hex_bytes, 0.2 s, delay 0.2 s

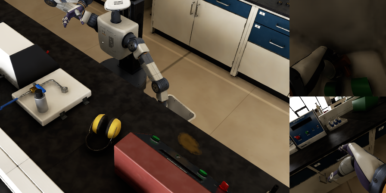R -411 1080 1781, 18 52 -84, -98 3 -19, 96, tips 15 -12 123, 21 106 124, 4 106 125, -13 107 122, -28 104 102. L 306 1912 1571, 6 100 -3, -40 0 -92, 32, tips 10 -22 124, 22 -68 125, 4 -70 126, -14 -68 122, -28 -88 110. Camera 1939, 4 70 72, 100 -6 0

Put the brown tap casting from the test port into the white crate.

800800800800800800000800800800800800800800800800800800800800800800800800800800800800D0E80D84380E8067DF80C8007F380D80D7F3800800800800
